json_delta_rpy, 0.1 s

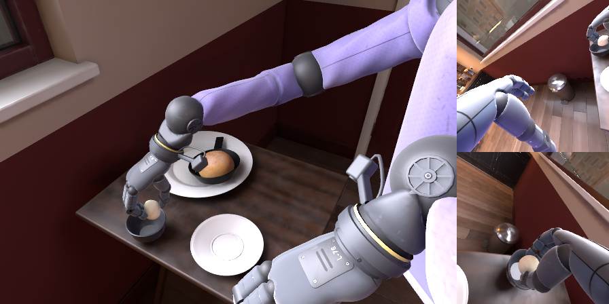R 564 -350 869, -1 0 -100, 98 20 -1, 25, tips 16 18 105, 26 58 107, 7 58 107. L 413 -26 1010, 0 0 -100, -100 0 0, 83, tips 17 11 104, 26 -92 107, 7 -92 107. Camera 516 132 1364, -18 -76 -62, -97 24 -2

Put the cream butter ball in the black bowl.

{"right": {"position": {"x": 4.4, "y": -3.2, "z": 0.0}, "rotation": {"roll": 0.1, "pitch": 0.1, "yaw": 0.8}, "grip": 0.13}}
